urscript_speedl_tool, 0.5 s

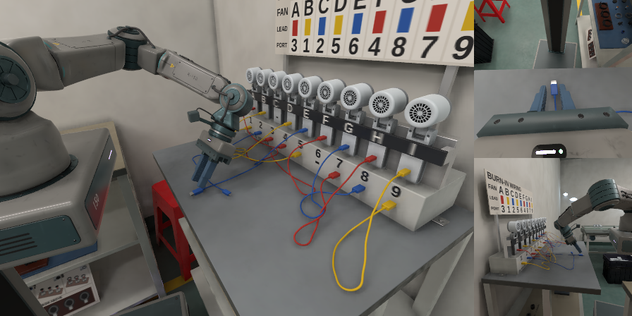R -120 334 527, -49 81 -31, -53 0 85, 26. Camera 1173, -3 46 88, 100 7 0

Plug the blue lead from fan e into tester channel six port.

speedl(in_tool([-0.022, 0.000, 0.030, 0.00, 0.00, 0.00]), a=5)
rq_move(195)
